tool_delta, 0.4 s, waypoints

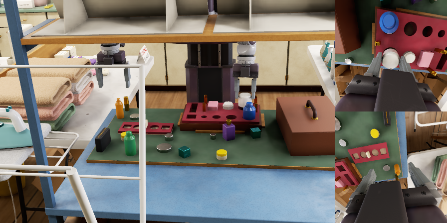R -231 557 1542, 0 100 0, -99 0 16, 94. L 261 645 1575, -4 98 -17, -98 0 21, 51. Base. Camera 750, -2 40 91, 100 6 0

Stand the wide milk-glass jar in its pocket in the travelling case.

R500500501500500500500 L500500505500500500490 B500500500
